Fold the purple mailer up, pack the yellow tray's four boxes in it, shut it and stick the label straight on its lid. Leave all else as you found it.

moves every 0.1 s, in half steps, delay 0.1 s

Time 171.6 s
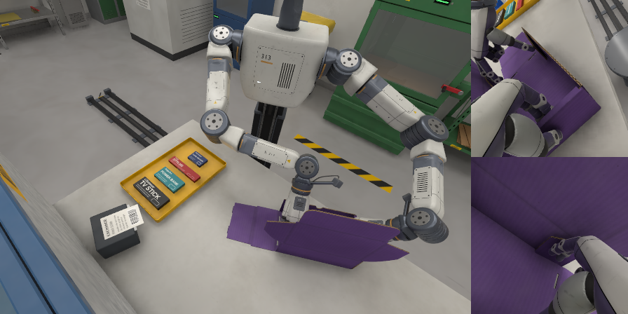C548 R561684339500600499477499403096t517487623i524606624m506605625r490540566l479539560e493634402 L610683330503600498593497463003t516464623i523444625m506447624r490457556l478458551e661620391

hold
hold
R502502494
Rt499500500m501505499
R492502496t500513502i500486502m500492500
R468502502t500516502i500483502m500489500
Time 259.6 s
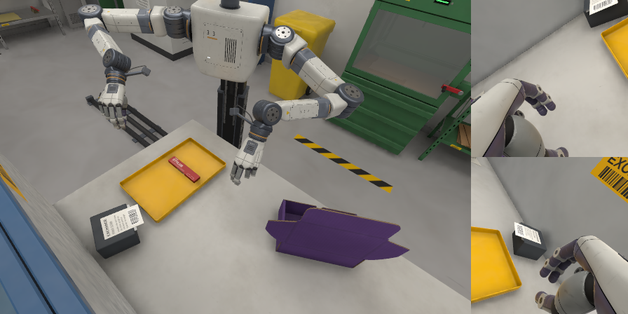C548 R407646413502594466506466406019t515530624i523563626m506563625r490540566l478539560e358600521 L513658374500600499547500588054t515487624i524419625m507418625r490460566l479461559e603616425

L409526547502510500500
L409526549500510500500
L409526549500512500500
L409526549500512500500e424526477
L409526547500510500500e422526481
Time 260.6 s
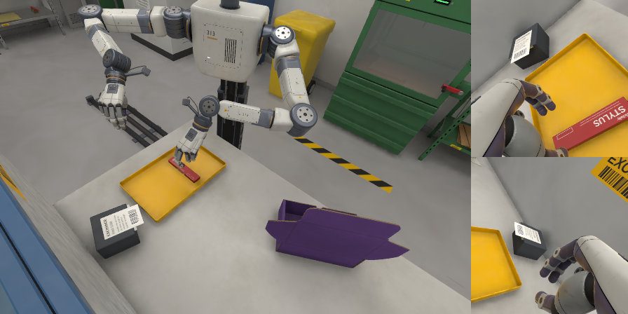C548 R407646413502594466506466406019t515530624i523563626m506563625r490540566l478539560e358600521 L466671399500600500563500577054t515487624i524419625m507418625r490460566l479461559e564631413

L484504508
hold
L502500500
hold
L500512500t500497500i500501500m500501500
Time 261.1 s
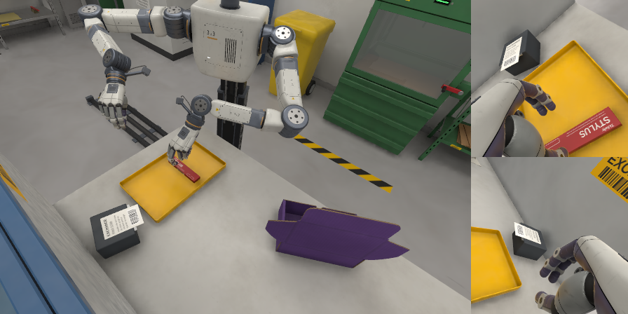C548 R407645413502594466506466406019t515530624i523563626m506563625r490540566l478539560e358600521 L459673402500600500565500576054t515487624i524419625m507418625r490460566l479461559e558632413

L500530500t500492500i499504500m500503500r500500498l500500499
L502546498t500497500i500501500m500501500r499500500l500500501
L504556498t500493500i500504500m500504500r500500499l500500499
L504554498t500503500i500499500m500501500r500500501l500500501
L502548500
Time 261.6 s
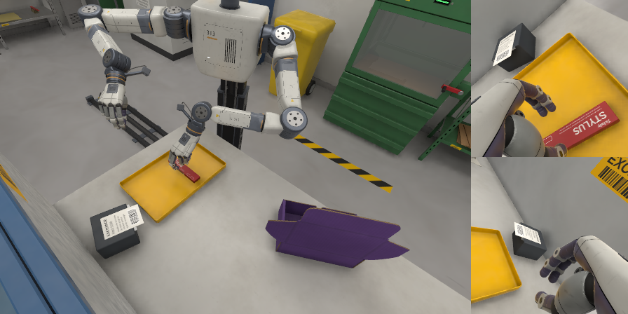C548 R407645413502594466506466406019t515530624i523563626m506563625r490540566l478539560e358600521 L459681402500600500565500576046t515482624i524422625m507420625r490460566l479461559e559636415

L500538500e502510506
L498532502
L498522500
L500512500
hold
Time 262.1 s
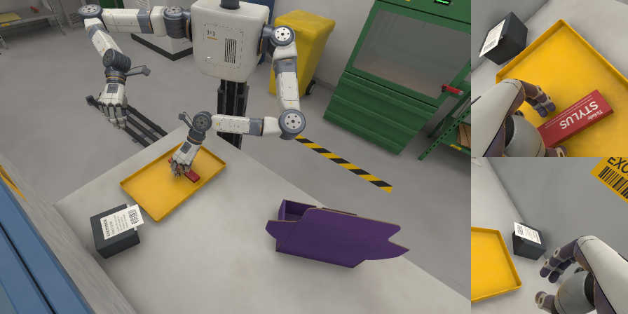C548 R407645413502594466506466406019t515530624i523563626m506563625r490540566l478539560e358600521 L459691402500600500565500576049t515485624i523421625m507421625r490460566l479461560e559640418

hold
L500500500500502500500
hold
hold
Lt500488500i500512500m500512500
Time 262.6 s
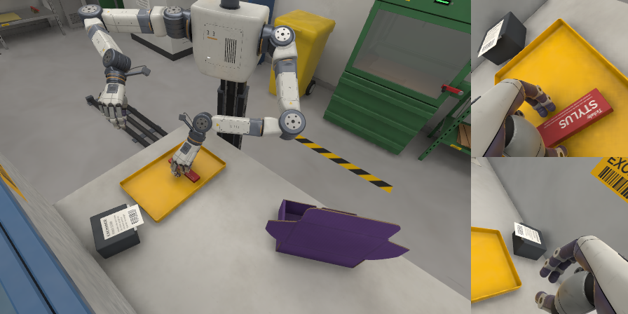C548 R407645413502594466506466406019t515530624i523563626m506563625r490540566l478539560e358600521 L459692402500600500566500575049t515485624i523421625m507421625r490460566l479461560e560640418

hold
Lt500489500i500512500m500512500
Lt500499500i500501500m500500499
Lt501494498i500502499m500502498r500500498l500500498
Lt501488497i499504498m499504498r500500497
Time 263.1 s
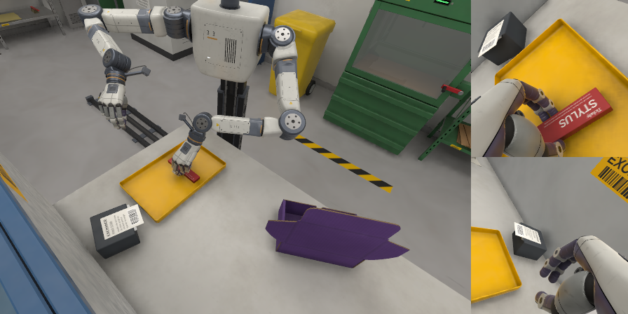C548 R407645413502594466506466406019t515530624i523563626m506563625r490540566l478539560e358600521 L459692402500600500566500575032t515477625i524431626m507431625r490460566l479461560e560640418

Lt501487496i499506498m499506498l501500497
Lt501487497i499508498m500507498r500500497
Lr500500497l501499497
Lr500500497
Lr500500497l500500498
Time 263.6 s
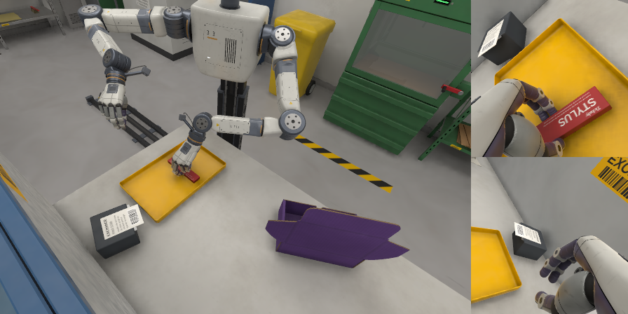C548 R407645413502594466506466406019t515530624i523563626m506563625r490540566l478539560e358600521 L459692402500600500566500575029t515475624i524431625m507431625r490460561l479460555e560640418

L500486500r500500497l500500498
L500460500
L512440494498498500500r500499498l500499498
L534434484500496500500
L558444471500492500500
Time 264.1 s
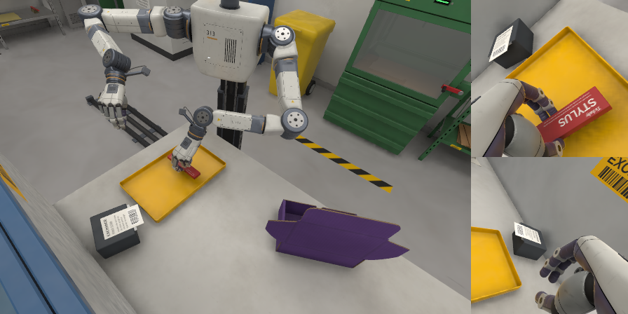C548 R407646413502594466506466406019t515530624i523563626m506563625r490540566l478539560e358600521 L461683401500600500565500576029t515475624i524431625m507431625r490459558l479460552e560637416

L579462457500490500500r499499499l500499499e572464497
L591478453500490500500
L593480449500490500500
L593478451502488500500r500499499
L593478451502488500500
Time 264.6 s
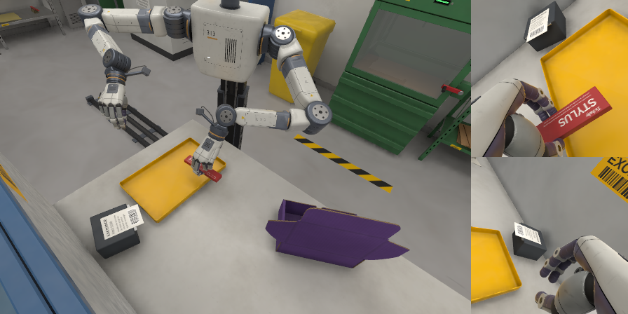C548 R407645413502594466506466406019t515530624i523563626m506563625r490540566l478539560e358600521 L483674389500600500558501582029t515475624i524431625m507431625r490458557l478458551e579629417

L593480451500490500500
L593480451500490498500e568464525
L593480451500488498500e562462525
L593480451500488500500
L593484451500488500500
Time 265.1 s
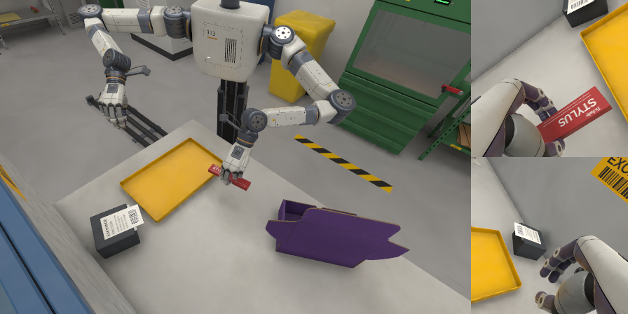C548 R407646413502594466506466406019t515530624i523563626m506563625r490540566l478539560e358600521 L508669377500600500549500587029t515475624i524431625m507431625r490458556l478458551e598621423

L595486449500488500500
L593492451500488500500
L595494449500488500500
L595498449500488500500
L595500449500490500500e530476526
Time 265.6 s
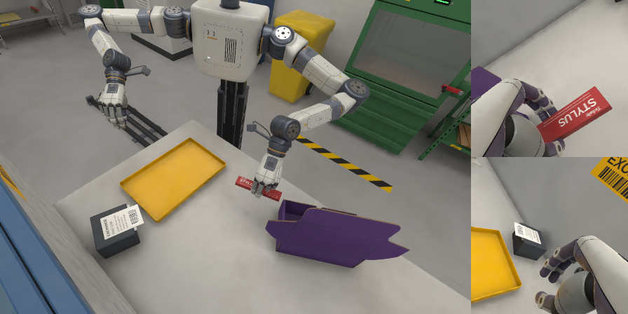C548 R407645413502594466506466406019t515530624i523563626m506563625r490540566l478539560e358600521 L534666363500600500539500592029t515475624i524431625m507431625r490458556l478458551e611615432

L597500449500488500500
L597498449498488500500
L595500451498488498500
L597500449500488498500
L593500451500488500500
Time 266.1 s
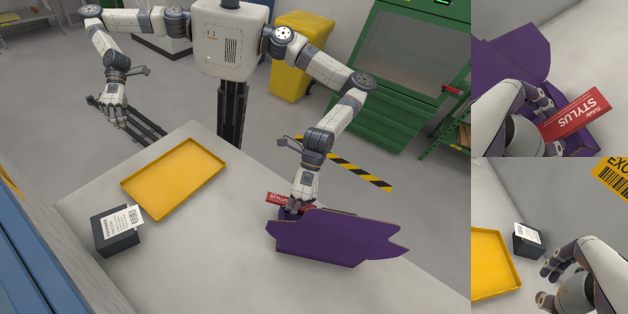C548 R407645413502594466506466406019t515530624i523563626m506563625r490540566l478539560e358600521 L559666350500600500529500596029t515475624i524431625m507431625r490458556l478458551e617610438

L593500451500488500500
L583500455498490500500
L564500465498492500500
L544500477
hold
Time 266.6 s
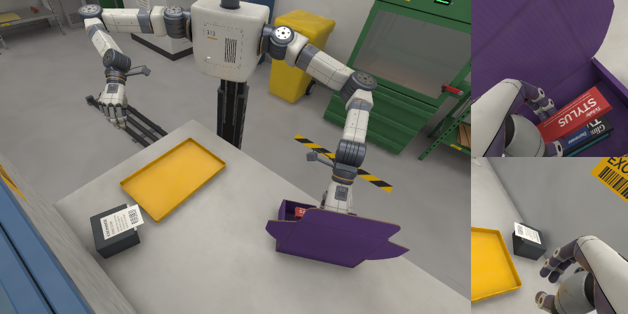C548 R407645413502594466506466406019t515530624i523563626m506563625r490540566l478539560e358600521 L581666338499600500521500598029t515475624i524431625m507431625r490458556l478458551e618610438

L504498498
hold
hold
L498526494
L498552488
L496566488e484518486
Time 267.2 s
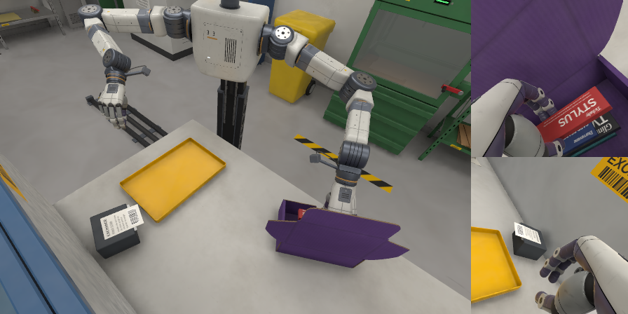C548 R407645413502594466506466406019t515530624i523563626m506563625r490540566l478539560e358600521 L582667337500600500521501598029t515475624i524431625m507431625r490458556l478458551e617611438

L498562490e484516484
L498550496
L500538500
L500520500
hold
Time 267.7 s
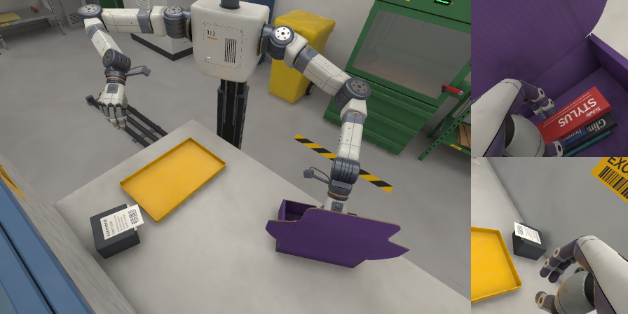C548 R407645413502594466506466406019t515530624i523563626m506563625r490540566l478539560e358600521 L581682335500600500520501598029t515476624i524432625m507432625r490458556l478458551e613615435

L500512500
hold
Lt500490498i500505499m499504499
Lt500497500i500502500m500501500
Lt500501500i500499500m500499500
Lt500503500i500497500m501497500
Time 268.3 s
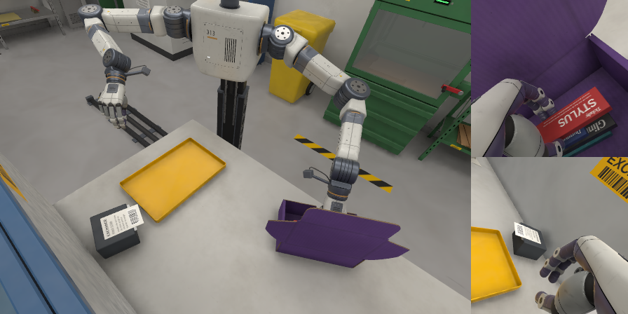C548 R407645414502594466506466406019t515530624i523563626m506563625r490540566l478539560e358600521 L581682335500600499520501598030t515476624i524431625m506431625r490458556l478458551e613616435

Lt500505500i500494500m500495500
Lt500509500i500490500m500491500r500500503l500501501
Li500489501m499490501r500501504l501502505
Lt500504500i500489501m499490501r500502507l500501504
Ll500501503
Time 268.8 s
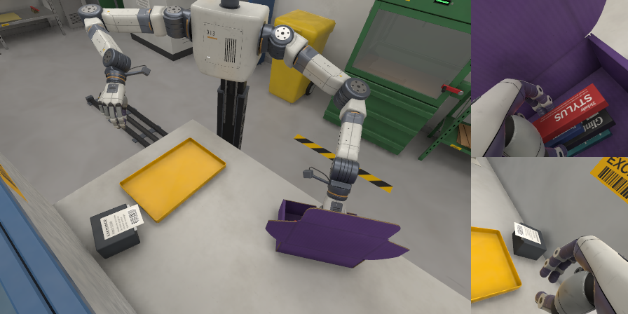C548 R407645414502594466506466406019t515530624i523563626m506563625r490540566l478539560e358600521 L581682335500600499521501598048t514485624i524422625m506422624r490459560l479460554e613616435

Li500501500m500499500r500501505l500500502
Li500503500m500503500r500500502
Lr500500502l500500502
hold
Li500501500l500500502
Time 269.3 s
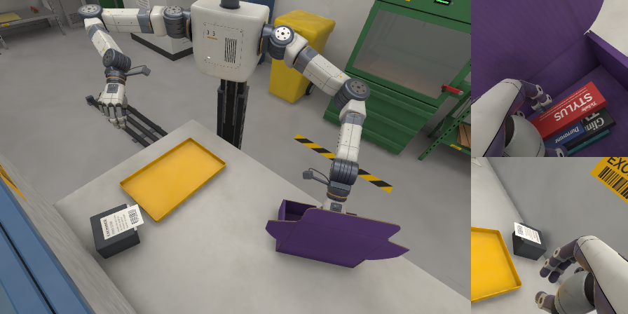C548 R407645413502594466506466406019t515530624i523563626m506563625r490540566l478539560e358600521 L581683335500600500521500598049t514485624i524421625m506421625r490460565l478460557e613616435

hold
L500496500l501500501
L502472504
L502444508l501501501
L502418512
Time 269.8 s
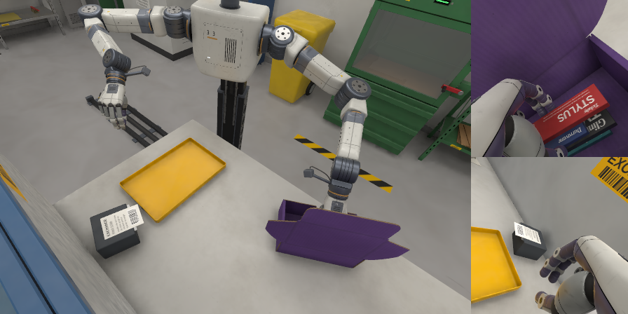C548 R407646413502594466506466406019t515530624i523563626m506563625r490540566l478539560e358600521 L581679336500600500521500598049t514485624i524421625m506421625r490460566l479460559e614615435

L502406512
L502416508
L500434502
L500464500502500500500
hold
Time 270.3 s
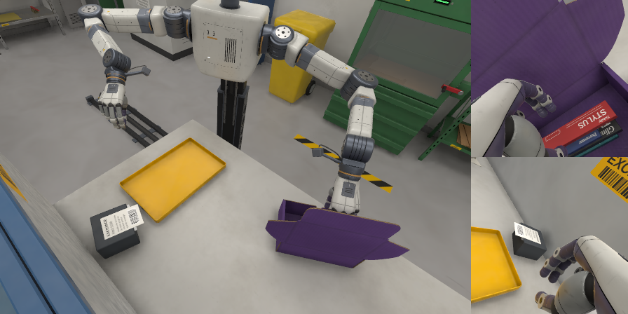C548 R407645413502594466506466406019t515530624i523563626m506563625r490540566l478539560e358600521 L582659338500600499520501598049t514485624i524422625m506421625r490460566l479461560e618608438

hold
hold
L500500500 B501503503
B505511511
B510522524
B515534536
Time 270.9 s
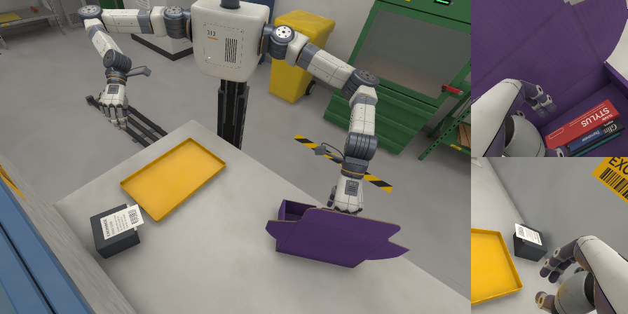C548 R408646412503594466507466406019t515530624i523563626m506563625r490540566l478539560e360600518 L583658338500600500520500598049t514485624i524422625m506421625r490460566l479461560e620608438

B521543547
B527550554
B531554559
B534555561
B535551560
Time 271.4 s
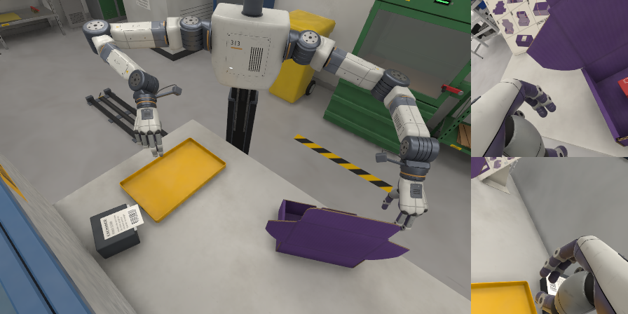C548 R451646379509594467524466409019t515530624i523563626m506563625r490540566l478539560e383600476 L637658338500600500501500600049t514485624i524422625m506421625r490460566l479461560e653608443

B535546557
B533538550
B528531541
B521523531
B514512519
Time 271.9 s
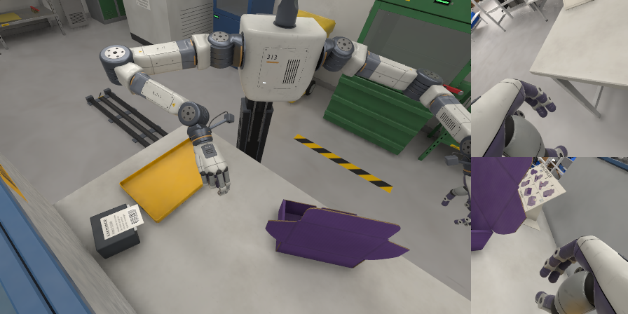C548 R501646347515594470542467415019t515530624i523563626m506563625r490540566l478539560e414600429 L691659344499600500482500598049t514485624i524422625m506421625r490460566l479461560e685608451

hold
hold
hold
hold
hold
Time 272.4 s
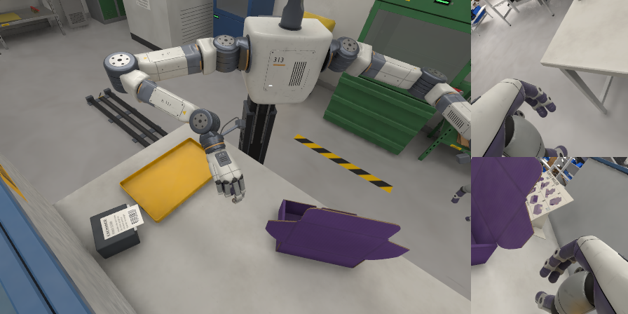C548 R507646344516594470544466417019t515530624i523563626m506563625r490540566l478539560e419600422 L697658347500600500479500598049t514485624i524422625m506421625r490460566l479461560e690608453

hold
hold
hold
hold
hold
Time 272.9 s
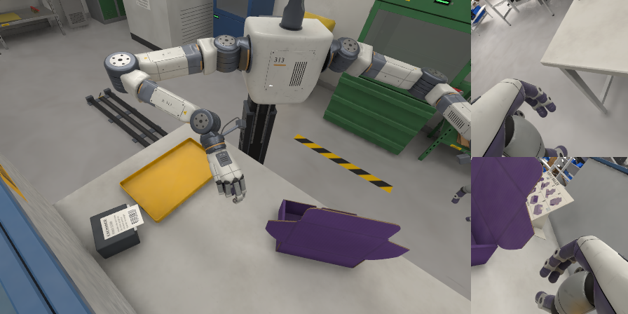C548 R508646343516594470544466417019t515530624i523563626m506563625r490540566l478539560e419600422 L698658346500600500478500598049t514485624i524422625m506421625r490460566l479461560e690608453

hold
Le498510500
Le496522500
Le494530498
Le494530498
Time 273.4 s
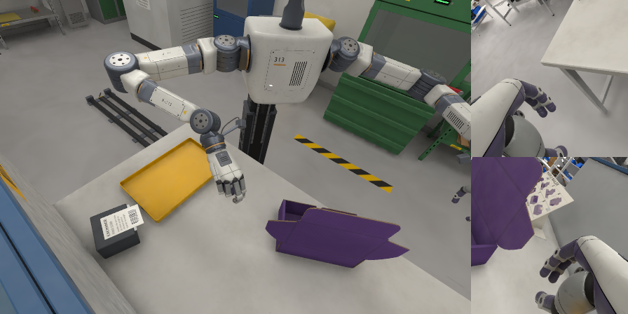C548 R508645343516594470544466417019t515530624i523563626m506563625r490540566l478539560e419600422 L698658346500600500478500598049t514485624i524422625m506421625r490460566l479461560e689610453

Le492534496
Le490538496
L498500498e486542492
Le486538492
Le484540490
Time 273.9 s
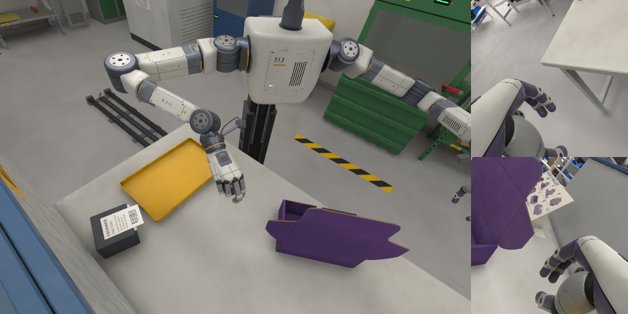C548 R508645343516594470544466417019t515530624i523563626m506563625r490540566l478539560e419600422 L698658346500600500478500598049t514485624i524422625m506421625r490460566l479461560e687620452

Le480544488
Le476548486
Le476544484
Le482532488
L502500500
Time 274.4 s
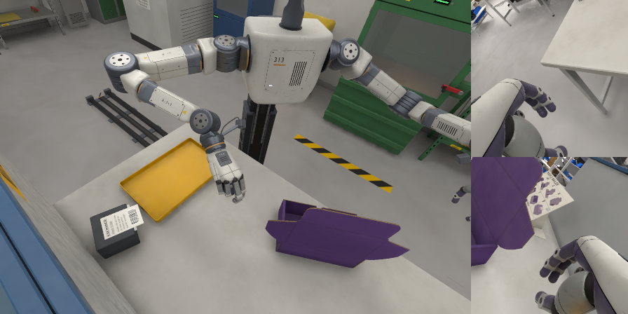C548 R508646343516594470544466417019t515530624i523563626m506563625r490540566l478539560e419600422 L698658346499600500478500598049t514485624i524422625m506421625r490460566l479461560e682631448

hold
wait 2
Li500499500
Lt500505501i500494501m500497500r500501503
Lt500514502i499484502m500489502r500502518l501503509
Lt501522500i498481500m499480501r498482546l499494533
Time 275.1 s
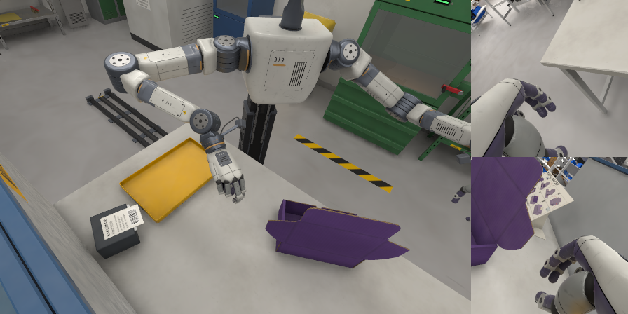C548 R508645343516594470544466417019t515530624i523563626m506563625r490540566l478539560e419600422 L698658346500600500478500598049t514485624i524421625m506421625r490460566l479461560e681633448

Lt501521498i498483498m498477500r497443552l495465547
Li498488497r497438536l490437533
Lt500507498m499492499r500453509l493442509
Lr500480498l498471496
Lr500491498l501489494
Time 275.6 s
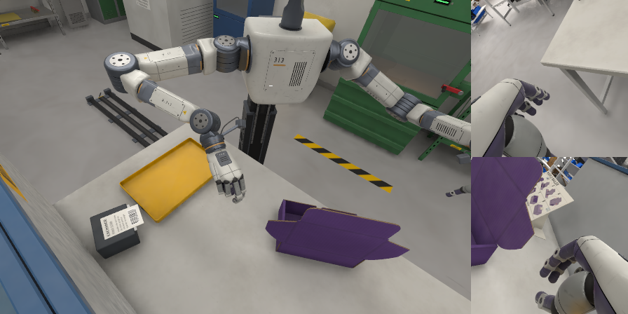C548 R508645343516594470544466417019t515530624i523563626m506563625r490540566l478539560e419600422 L698658346500600500478500598096t515511623i521396625m504395626r487407624l472416610e681633448

hold
Rt500497501i501505501m500502501
Rt499485503i500518503m500512503r500497509l501499503
Rt500470501i499532501m499524503r499510538l501499523
Rt500464498i498534498m498530502r497538553l498520545
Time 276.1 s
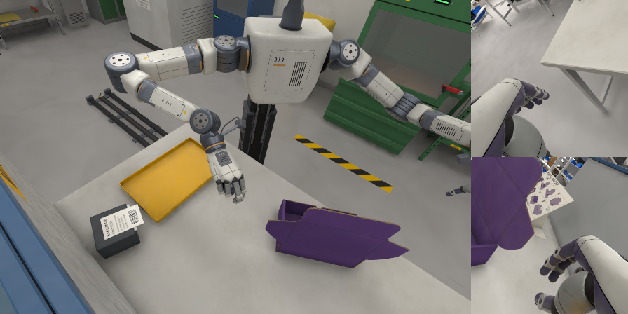C548 R508645343516594470544466417028t515525626i524570627m506567626r490539568l478539560e419600422 L698658346500600500478500598096t515512623i521395624m504394626r487393622l473399604e681633448

Rt501472496i497524496m498529498r498565542l491554542
Ri498512497m498520497r499557518l492560520
Rm499511497r500528502l496540500
Rr500511498l501516495
Rr500505499l501508496
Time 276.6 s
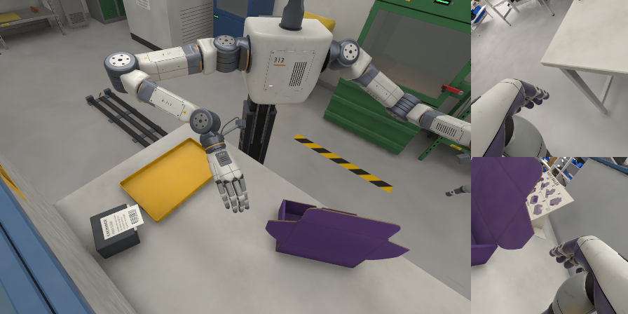C548 R508646343516594470544466417096t515488623i521605624m504605626r488602623l471596607e419600422 L698658346500600500478500598096t515512623i521395624m504394626r487393622l473399604e681633448

Rl500506497
R500500498500502498500t500505501i500492501m500494500r500494500l500495502 L496498498500500502500t500489502i500508501m500505500r500506500l500506503
R506498494504508492500t500512501i500485501m500488500r500488500l500490505 L478494488498502508500t500482502i500515501m500511500r500512500l500511505
R512498488508514482500t500515501i500486501m500488500r500489500l500493504 L456488475498502516500i500514500m500511499l500511505
R516496484510518476500t500513500i500488500m500488500r500489500l500493503 L433484461498504524500t500488500i500511500m500511500r500511500l500511502
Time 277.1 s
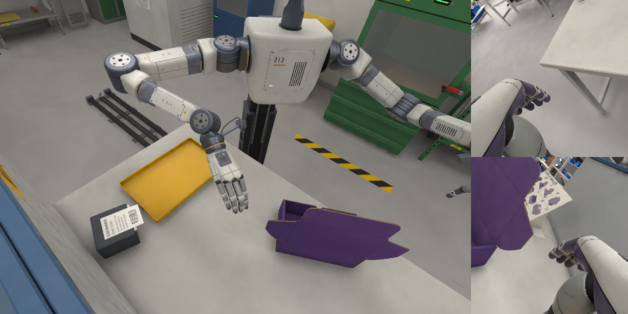C548 R509645343518594471541466416091t515493624i521597625m504600625r487600622l472597606e419601422 L696658345497600500479500598087t515503624i521403626m504399626r487400622l473405607e680633447

R518496480512522470500t499512500i500488500m500488500r500488500l500490502 L417480451496506532500t500489500i500512500m500512500r500511500l500512501
R520496478514526468500t499513500i500489500m500488500r500488500l500488501 L411478449494506534500t500487499i500513500m500512500r500511500l500511500
R522494478514528466500t500513500i500489500m500488500r500488500l500490500 L411478449496504534500t500489500i500512500m500512500r500511500l500503500
R524494480514528464500t500510500i500495500m500490500r500490500 L411478449496504534500t500497500i500505500m500511500r500511500l500503500
R524494478514528464500t500502500i500496500m500495500r500495500 L411478449496506534500t500498500i500503500m500505500r500505500
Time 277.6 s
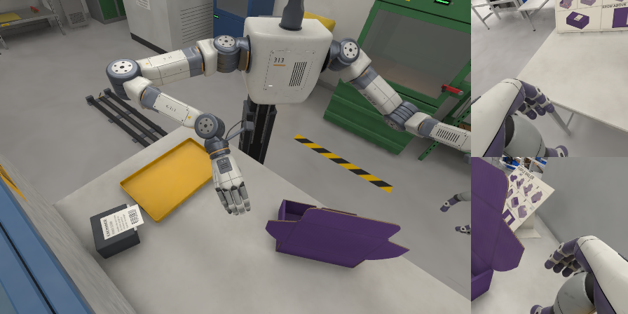C548 R514644338537589475513468406051t515514624i521578626m504581625r488582622l473580610e422604417 L674653333470595497483498599048t515483624i521423625m504418625r487417622l473422609e673635434

R524496478514528464500t500502500i500498500m500497500r500496500l500498500 L413478449494506534500t500502500i501500500m500501500r500505500
R524496478514528464500t500502500i500496500r500498500 L411480449494506534500t500491498i500506499m500501499
R524496480514528464500t501513498i500492499m500496499l500498500e520516476 L409480449494504534500t500498500i500501500m500503500
R524496480514528466500t500504500i500498500m500499500e522514474 L409480449496504534500t501490498i500505499m500504499
R522496482514528468500t500498500i500503500 L409480449496506534500t500502501i500497501m500501501
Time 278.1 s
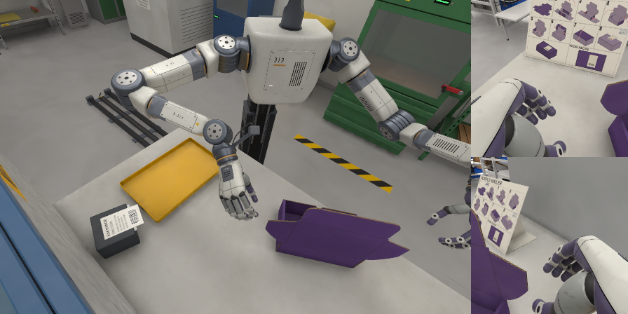C548 R522642332559576473480482404036t515521624i521572625m504574625r488575622l472577609e426608411 L650646319442581496489498599037t515478624i521429625m504425625r487425622l473423609e662637421

R520498484512524470500 L415482451494506532500t500503501
R518498486510520474500 L429484459496504528500
R514498488508516480500 L446488471498502520500i500499500
R510498494504510488500 L472494484498500510500
L492498496498500504500
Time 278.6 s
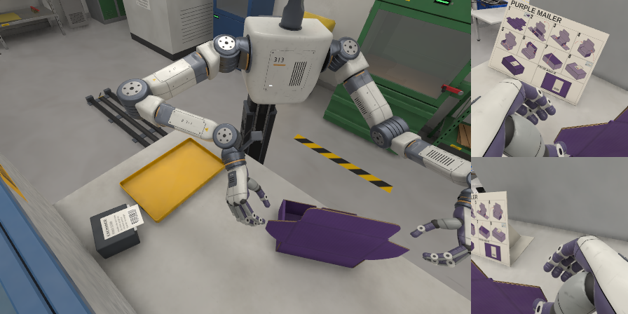C548 R527641328570563467458500409039t515520624i521574625m504574625r488575622l472577609e431613406 L628641308423563497494498600040t515480625i521426626m504425626r487425622l473423609e650636411

hold
hold
hold
hold
R506506496t500504500i500495500m500495500r500495500l500496500 L492506500t500494500i500506500m500506500r500506500l500504500
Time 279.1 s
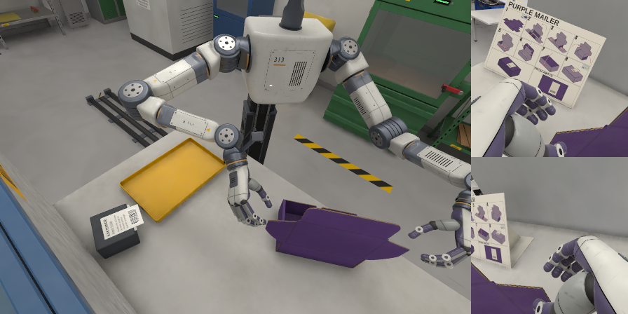C548 R528641327571562466456501410039t515520624i521574625m504574625r488575622l472577609e431614405 L627641307421562496495499600040t515480625i521426626m504425626r487425622l473423609e649637410

R514510494 L484512500
R516514494t500504500i500495500m500495500r500495500l500495500 L482516500498500500500i500506500m500506500r500506499l500504500
R516516494498500500500t500504500i500495500m500495500r500494500l500495500 L482516500t500495500i500506500m500506500r500506499l500504500
R516516494i500495500m500495500r500494500l500495500 L482516500t500495500i500506500m500506500r500506500l500504500
R516514494t500503500i500495500m500495500r500494500l500495500 L480514500498500500500t500495500i500506500m500506500l500505500
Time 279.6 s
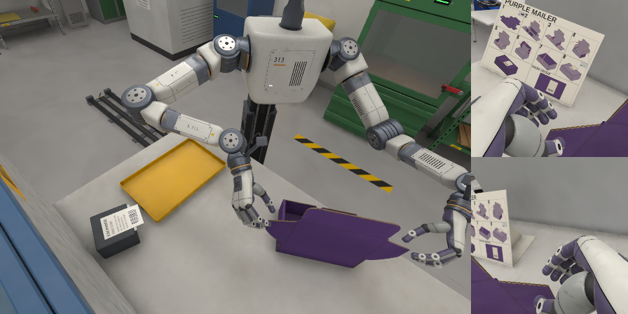C548 R531644326571561466457500410027t515525624i521567625m504567625r488567622l472570609e434616403 L623644307421562496494500600024t515473625i521434626m504434626r487434621l472429609e648639411

R516514494498500502500t500503500i500495500m500495500r500494500l500495500 L480514500t500495500i500506500m500506500r500505500l500505500
R516514494t500504500i500495500m500495500r500494500l500495500 L482514500498500502500t500495500i500506500m500506500r500506500l500506500
R516514494498500500500t500504500i500495500m500495500r500494500l500494500 L482514500t500495500i500506500m500506500l500506500
R516514494t500504500i500494500m500495500r500494500l500494500 L482514500498500500500t500495500i500507500m500506500r500505500l500506500
R510510496t500504500i500494500m500495500r500500499l500494500 L488510500t500495499i500507499m500506499r500506500l500506500
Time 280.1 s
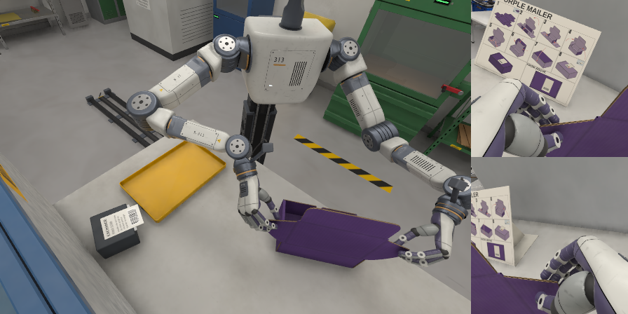C548 R535647324571561465457499410016t515529624i521560626m504560625r488559622l472563609e438620401 L619647307421561495495501600009t515466625i521442626m504442626r487442622l472436610e645643412

Rt500504500i500494500m500495500l501494500 L496502502500498500500t499494499m500505499r500506500l500506500
R502500506500508500500t500504500i500494500m500495500r500502500l501494500 L500500508500492500500t500496499m500501499r500502499l500510500
R504498514500516500500t500504500m500495500e514506490 L500500514500484500500t501491497i500503499m500501499r501503499
R510500522500522500500t500504500i500497499m500500499e524512484 L500502520500478500500t502487495i499505498m500502498r501504499
R514500524500526500500t500505500 L498502526500474502500m500503498r501503499
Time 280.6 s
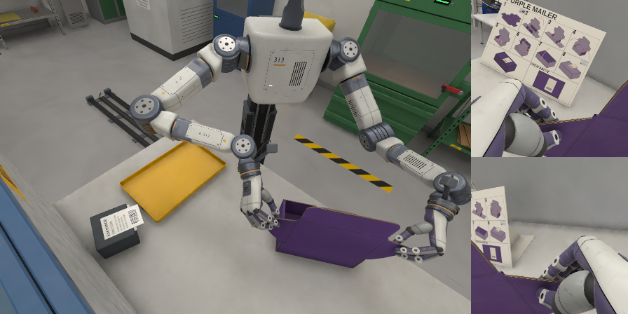C548 R536649325569561461452499413003t515535624i521552626m504553626r487559622l473554609e440622399 L617649309422561490489502599001t515463625i521449625m504447625r487445622l472448610e646647416

R518500526500528500500t500503499i500497499m500497499r500499500l500496500 L494500530500472502500t501488496i499506498m500505498r501505498l501501500
R520500524500528500500t501506497i500494498m500493498r500498499 L490500530500472502500
R524500522500528498500t502510496i499491497m501492497r500496499 L486500528502472502500
R528500520500528498500t503512496m501493497 L482500526502472502500t503488496
R534500518500528498500 L476502524500474500500
